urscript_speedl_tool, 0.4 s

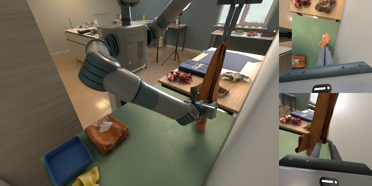R 346 429 505, 72 33 61, 69 -20 -70, 32. L 350 129 562, 4 99 9, 90 0 -44, 3. Base. Camera 699, -2 57 82, 100 4 0

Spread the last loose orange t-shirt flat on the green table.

speedl(in_tool([-0.002, 0.005, 0.034, 0.01, 0.00, 0.00]), a=5) # right
rq_move(213) # right
speedl(in_tool([0.000, 0.000, 0.000, 0.00, 0.00, 0.00]), a=5) # left
rq_move(255) # left
set_base([0.000, 0.000, 0.000])
